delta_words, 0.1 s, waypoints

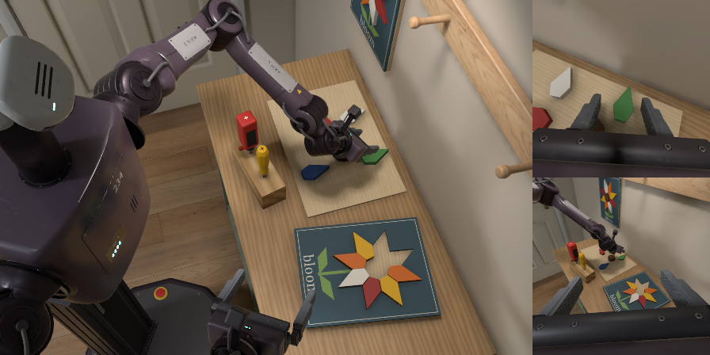R -21 853 311, 37 39 84, 93 -14 -35, 110. L 215 1234 853, 61 66 45, 59 0 -81, 56. Base. Camera 1340, -3 86 52, 100 4 0

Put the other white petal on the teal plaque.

R right 0 tipaway 0 L left 12 down 9 away 52 tipaway 1 ccw 5 tipright 2 B500500500
